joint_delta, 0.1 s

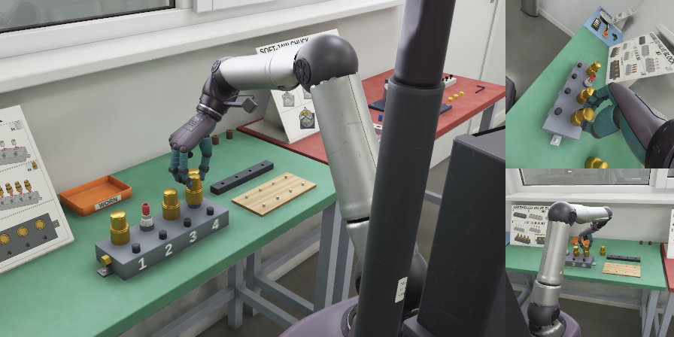R joints -4 33 -5 75 40 84 -108, 545 118 109, -3 0 -100, -17 99 1, 22, tips 15 28 124, 24 64 126, 6 64 125, -10 43 56, -22 42 51. Torso joints 469. Base. Camera -397 541 644, 77 -47 -44, -51 -86 2

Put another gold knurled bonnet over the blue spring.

R475420465624548321659485t503518495i498489497m500493497r500500500l500500500 B500500500
